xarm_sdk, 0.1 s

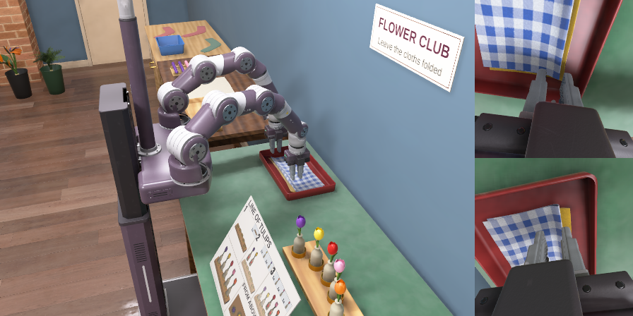R 519 19 75, 2 1 -100, -100 -4 -2, 22. L 505 245 74, 0 0 -100, -100 -4 0, 22. Base. Camera -45 -1320 1074, 19 82 -53, 97 -25 -3
right.set_servo_cartesian([518.6, 19.4, 74.7, -178.9, 0.4, -87.9])
right.set_gripper_position(202)
left.set_servo_cartesian([505.0, 245.4, 74.3, -180.0, 0.1, -88.0])
left.set_gripper_position(198)
base.move(0.0, 0.0, 0.0)

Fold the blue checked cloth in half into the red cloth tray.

right.set_servo_cartesian([509.4, 18.7, 116.8, -179.4, 0.4, -87.9])
right.set_gripper_position(563)
left.set_servo_cartesian([495.7, 244.6, 117.2, -180.5, 0.1, -88.0])
left.set_gripper_position(559)
